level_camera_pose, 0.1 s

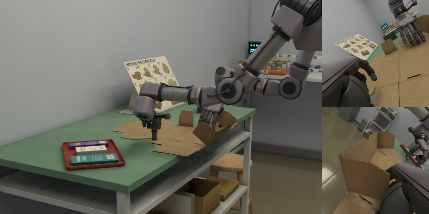R 244 514 2005, -3 100 -2, -49 -3 -87, 96, tips 15 -13 122, 26 106 124, 5 107 125, -16 106 122, -40 102 103. L -16 489 1807, 10 92 37, -7 37 -92, 37, tips 15 -10 115, 24 -82 116, 5 -44 74, -11 -40 66, -27 -38 59. Base. Camera 1379, 0 21 98, 100 0 0
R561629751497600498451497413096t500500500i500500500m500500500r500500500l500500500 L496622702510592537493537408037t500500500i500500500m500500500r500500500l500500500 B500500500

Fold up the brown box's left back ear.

R563633751500600500450500413089t502505501i500501500m500485503l500500501 L495627702510593536493537407038
